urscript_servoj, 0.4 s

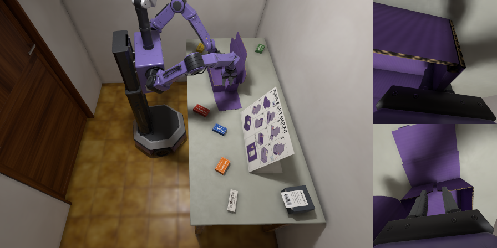R joints 137 17 30 91 -18 -71 -33, 540 -168 88, 0 0 -100, -100 6 0, 37. L joints 140 -3 22 106 -57 -24 78, 558 93 26, 45 -2 -89, 3 100 0, 14. Torso joints 618. Base. Camera 113 -1143 1193, 7 53 -85, 99 -16 -1
servoj([2.3908, 0.3004, 0.5174, 1.5879, -0.3105, -1.2370, -0.5843]) # right
rq_move(155) # right
servoj([2.4519, -0.0580, 0.3896, 1.8417, -0.9885, -0.4130, 1.3575]) # left
rq_move(218) # left
set_torso([0.618])
set_base([0.000, 0.000, 0.0000])

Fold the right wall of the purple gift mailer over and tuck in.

servoj([2.4602, 0.3141, 0.4306, 1.5768, -0.2291, -1.2660, -0.4232]) # right
rq_move(255) # right
servoj([2.4333, -0.0670, 0.3783, 1.8299, -1.0041, -0.3944, 1.3556]) # left
rq_move(231) # left
set_base([0.000, 0.000, -0.0003])
